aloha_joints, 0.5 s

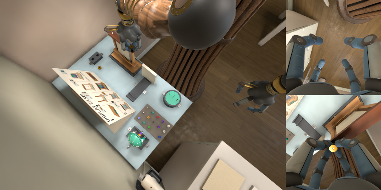R joints -16 87 140 140 -46 -64 62, 284 -408 1057, 0 0 -100, -95 30 0, 20, tips 0 -21 179, 20 0 179, 0 19 178, -20 0 179. L joints 93 61 -136 130 37 -80 99, 347 308 973, 0 0 -100, -71 -71 0, 90, tips 0 55 179, 55 0 179, 0 -55 179, -54 0 179. Torso joints 629. Base. Camera 745 -161 1740, -28 -11 -95, -34 94 -1
[1.628, 1.058, -2.381, 2.261, 0.653, -1.391, 1.731, 0.46, 0.000, 0.055, 0.179, 0.055, 0.000, 0.179, 0.000, -0.055, 0.179, -0.054, 0.000, 0.179, -0.287, 1.513, 2.439, 2.441, -0.805, -1.116, 1.076, 0.10, 0.000, -0.021, 0.179, 0.020, 0.000, 0.179, 0.000, 0.019, 0.178, -0.020, 0.000, 0.179, 0.629, 0.000, 0.000, 0.000]

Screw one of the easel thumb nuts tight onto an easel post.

[1.629, 1.061, -2.377, 2.268, 0.658, -1.395, 1.732, 0.46, 0.000, 0.055, 0.179, 0.055, 0.000, 0.179, 0.000, -0.055, 0.179, -0.055, 0.000, 0.179, -0.088, 1.679, 2.561, 2.449, -0.764, -0.910, 1.879, 0.02, 0.000, -0.012, 0.174, 0.006, -0.001, 0.171, 0.001, 0.006, 0.171, -0.007, 0.000, 0.172, 0.626, 0.000, 0.000, 0.000]
